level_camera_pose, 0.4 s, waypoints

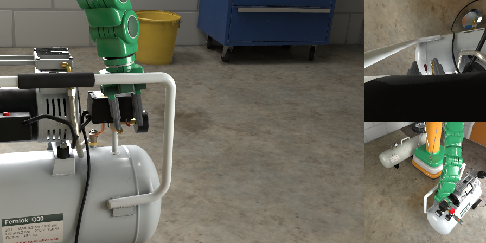R -88 477 1171, 18 98 -7, -94 15 -31, 39. Camera 884, 3 37 93, 100 -7 0
R478619543518598493406515469039

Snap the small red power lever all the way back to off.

R478619543518598492406515469006
